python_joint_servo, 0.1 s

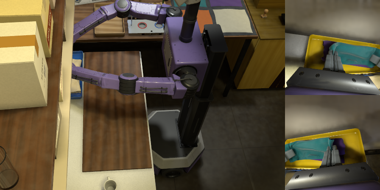R joints 95 19 69 53 -78 -45 -131, 781 -130 37, 63 18 -75, 11 -98 -15, 6. L joints 97 3 58 41 92 43 26, 784 43 38, 63 -20 -75, -13 -98 15, 5. Torso joints 743. Base. Camera 460 1220 1540, -10 -58 -81, -99 9 6
right.servo_j([1.665, 0.330, 1.206, 0.921, -1.366, -0.789, -2.290])
right.gripper.move(0.006)
left.servo_j([1.701, 0.052, 1.017, 0.714, 1.599, 0.747, 0.459])
left.gripper.move(0.005)
torso.move(0.743)
base.move(0.000, 0.000, 0.000)

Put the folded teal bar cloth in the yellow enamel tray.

right.servo_j([1.625, 0.283, 1.242, 0.811, -1.274, -0.843, -2.380])
right.gripper.move(0.005)
left.servo_j([1.638, -0.009, 1.060, 0.554, 1.663, 0.831, 0.294])
